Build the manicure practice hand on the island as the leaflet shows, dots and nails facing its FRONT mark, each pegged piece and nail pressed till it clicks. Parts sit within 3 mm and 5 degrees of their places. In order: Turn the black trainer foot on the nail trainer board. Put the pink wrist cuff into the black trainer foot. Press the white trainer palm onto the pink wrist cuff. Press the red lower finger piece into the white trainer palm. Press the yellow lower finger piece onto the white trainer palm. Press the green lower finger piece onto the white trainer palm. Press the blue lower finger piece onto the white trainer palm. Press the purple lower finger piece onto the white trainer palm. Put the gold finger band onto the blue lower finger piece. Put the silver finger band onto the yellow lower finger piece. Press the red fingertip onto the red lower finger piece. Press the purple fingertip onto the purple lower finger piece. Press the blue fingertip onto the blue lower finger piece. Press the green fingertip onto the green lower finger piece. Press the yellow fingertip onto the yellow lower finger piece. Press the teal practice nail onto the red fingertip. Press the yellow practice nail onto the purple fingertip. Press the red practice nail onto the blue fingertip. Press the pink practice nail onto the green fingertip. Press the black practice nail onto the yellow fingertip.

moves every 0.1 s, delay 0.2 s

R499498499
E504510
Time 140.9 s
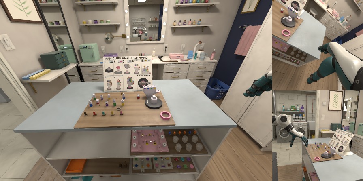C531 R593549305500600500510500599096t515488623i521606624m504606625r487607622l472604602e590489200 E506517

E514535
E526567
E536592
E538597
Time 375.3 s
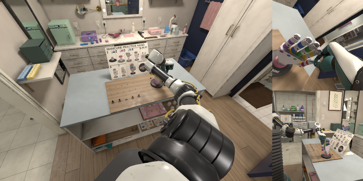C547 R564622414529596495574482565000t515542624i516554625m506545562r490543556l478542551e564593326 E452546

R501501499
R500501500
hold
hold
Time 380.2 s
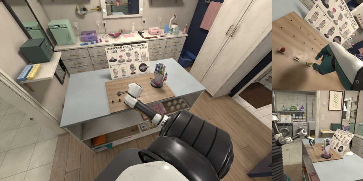C547 R497653383508598517478485596004t516533624i515562625m507543574r490541566l478539560e554624295 E452546

hold
hold
hold
hold
R499499500
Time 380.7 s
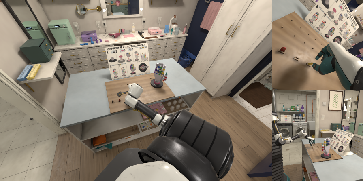C547 R497653383507598517477485596004t516533624i515562625m507543574r490541566l478539560e555624295 E452546

hold
R499499500
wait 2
R499503500
R499507500
R500510500
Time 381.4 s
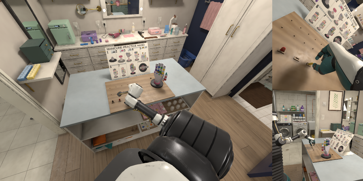C547 R496653383507598517477485596004t516533624i515562625m507543574r490541566l478539560e554624295 E452546

R500509499
R500506499
hold
hold
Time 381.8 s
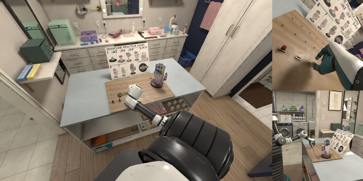C547 R496657384507598517477485596004t516533624i515562625m507543574r490541566l478539560e554625294 E452546

hold
Rt499503500i500496500
hold
Rt500503500i501496500
Rt500503500i500495500
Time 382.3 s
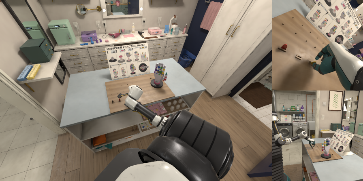C547 R497658383507598517477485596002t515534624i516560625m507543574r490541566l478539560e553625293 E452546

Rt500503500i500496500
Rt500503500i500495500
Rt500503501i501495500
Rt500503501
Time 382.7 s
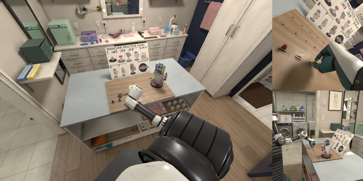C547 R497658383507598517477485596000t515538624i516554626m507543574r490541566l478539560e553625293 E452546

Rt500501499
Rt501505497i501493497m500500499r500500499l501500499
Rt501509496i501489496m500500497r500500497l501500497
Rt501511496
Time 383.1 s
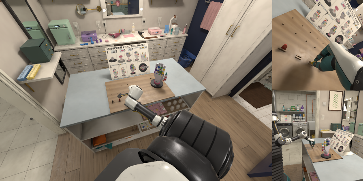C547 R497658384507598517477485596000t515538624i517552626m507543574r490541566l479539559e553625293 E452546

Rt501512496i502490496m500500497r500500497l501500497
Rm500500497r500500497l500500498
R499495499m500500497l500500498
R499488499m500500497r500500497l500500498
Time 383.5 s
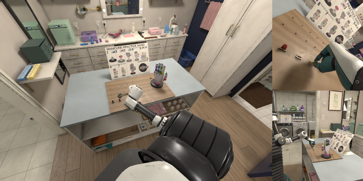C547 R497658383507598517477485596000t515539624i517551625m507544570r490541562l479540556e553625293 E452546

R501478501500502500500
R503467503500506500500m500500497r500501497l500501498
R509458509500510500500
R516453518500513500500t502511496m500500497r500501498l500501498
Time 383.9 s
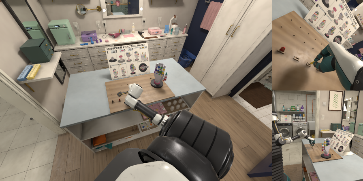C547 R497651384507598517481485597000t515540624i517551625m507544567r490541559l479540553e555623296 E452546

R524451525500515500500
R529453529499518500500m500501498r499501499l500501499
R531455531500519499500
R531457532500518499500
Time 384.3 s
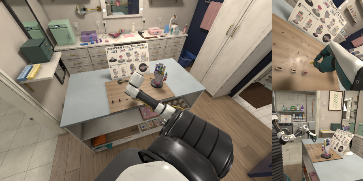C547 R504635391510598516497485599000t515540624i517552625m507544564r490542557l478541552e558617306 E452546

R532459532500517499500
R534461533500516500500
R535463535500517500500
R536465536500518500500
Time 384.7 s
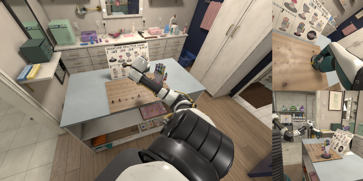C547 R517619404513598512521485597000t515540624i517552625m507545563r490542557l478542551e560604319 E452546

R537468537500520499500
R537470538501522499500
R535477536501522499500
R532485532501521499500
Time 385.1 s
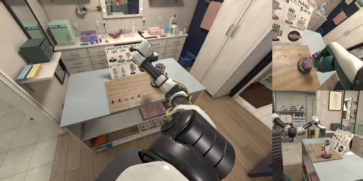C547 R534605421516598507548486586000t515540624i517552625m507545563r490542557l478542551e549595331 E452546

R528493527500518499500
R518503517501514499500
R508511507501510499500
R501510501
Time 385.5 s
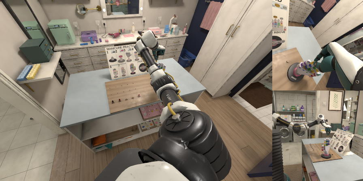C547 R545601431517599503567487573000t515540624i517552625m507545563r490542557l478542551e537588337 E452546

hold
R500499498501500499500
R500499498
hold
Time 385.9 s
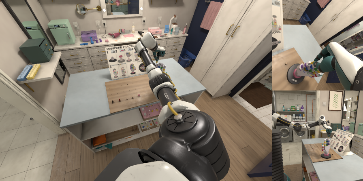C547 R546605432517598502572486568000t515540624i517552625m507545563r490542557l478542551e532586338 E452546

hold
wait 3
R500497497
R501497496
Rt503511496r500501499
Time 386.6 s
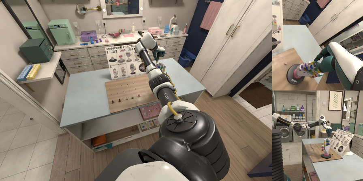C547 R546605432518598503572485568000t515540624i517552625m507545563r490542557l478542551e532586338 E452546

hold
hold
R501501499500504502500
R502504500500507503500
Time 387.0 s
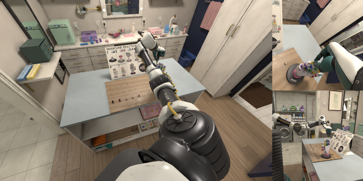C547 R546605432518598503572485568000t516540624i517552625m507545563r490543556l478542551e533587338 E452546

R501506500500506503500
R500507498
R500508497
R500507497
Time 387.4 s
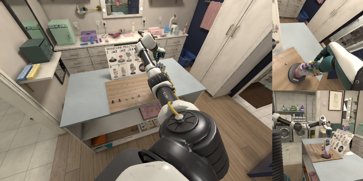C547 R546607433515599501577488563000t516540624i517552625m507545563r490543556l478542551e531585339 E452546

R500504497
hold
hold
hold
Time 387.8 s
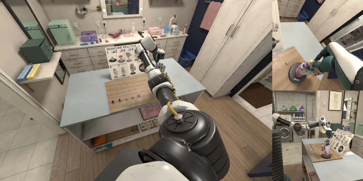C547 R546609433515599502577487563000t515540623i517552625m507545563r490543556l478542551e531586339 E452546

R499503500
R499505500
hold
R498504499t503509497
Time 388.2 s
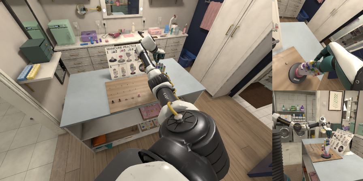C547 R547609433515599502577487563000t515541623i517552626m507545563r490543556l478542551e531586338 E452546

R498501498
R498501497
hold
R500501497
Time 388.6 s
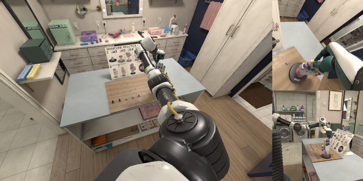C547 R546610433515599502577487563000t515541623i517553626m507545563r490543556l478542551e531587338 E452546

hold
R501500498
R500500499
R500500500
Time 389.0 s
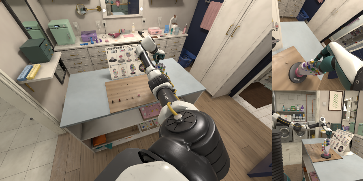C547 R547611432515599502577487563000t515541623i517553626m507545563r490543556l478542551e531587338 E452546

R498500500
hold
Rt504509498
R499501498
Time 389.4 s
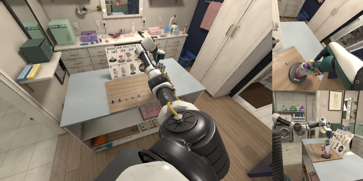C547 R547610433515599502577487563000t515541623i517552626m507545563r490543556l478542551e531587338 E452546

hold
hold
hold
R498498499
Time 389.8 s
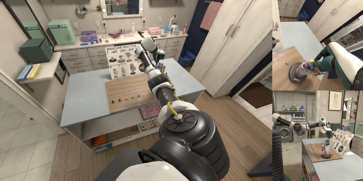C547 R547610433515599502577487563000t515541624i517553626m507545563r490543556l478542551e531587338 E452546

R498496499
R498496499
R499497498
hold
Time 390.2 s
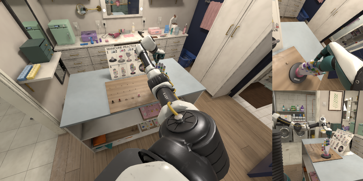C547 R546610433515599501577488563000t515541624i517553626m507545563r490543556l478542551e531586338 E452546

hold
hold
R502503498
R502507498t505509497
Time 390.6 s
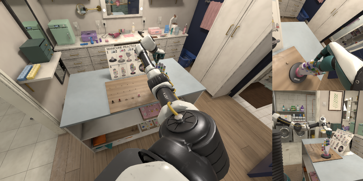C547 R546610433515599501577488563000t515541624i517553626m507545563r490543556l478542551e530586338 E452546

R501507498
R499505498
hold
R498504498
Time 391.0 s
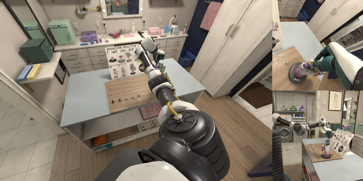C547 R547611433515599502577487563000t515541624i517553626m507545563r490543556l478542551e531587339 E452546

hold
R499503498
R500503498
R500503499
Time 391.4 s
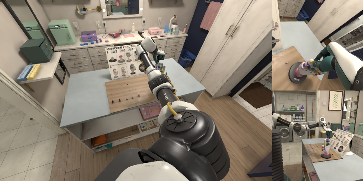C547 R547611433515599502577487563000t516541624i517553626m507545563r490543556l478542551e531587338 E452546

hold
R499502500
hold
R498503500
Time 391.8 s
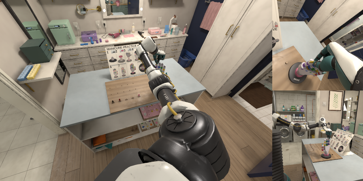C547 R547611433515599502577487563000t516541624i517553626m507545563r490543556l478542551e532587338 E452546

hold
hold
R498502498
hold
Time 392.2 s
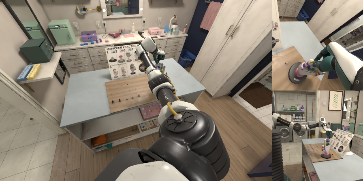C547 R547611433515599502577487563000t516541624i517553626m507545563r490543556l478542551e532587338 E452546

hold
hold
R497498500
R496495501
